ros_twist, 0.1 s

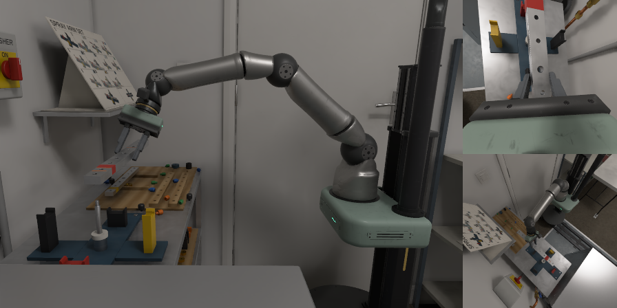R 748 216 205, 32 47 -82, 93 0 36, 37. Base. Camera 478 1070 403, -1 -97 -23, -100 1 1

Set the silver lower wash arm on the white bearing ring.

twist: {linear: {x: 0.011, y: 0.215, z: 0.005}, angular: {x: 0.00, y: 0.00, z: 0.00}}
gripper: {position: 0.027}
cmd_vel: {linear: {x: 0.000, y: 0.000}, angular: {z: 0.00}}
